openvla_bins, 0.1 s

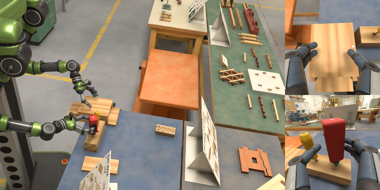R -281 164 1586, 96 10 25, 13 65 -75, 60, tips 0 -39 145, 12 38 147, -12 38 147. L -315 30 1801, 54 69 49, -22 67 -71, 78, tips 0 49 145, 12 -46 147, -12 -47 147. Base. Camera 2108, 9 -76 -64

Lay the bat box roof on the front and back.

121 128 126 128 128 128 120 128 128 128 128 128 128 128 128 128 128 128 128 128 128 128 158 128 128 128 128 128 128 128 128 128 128 128 128
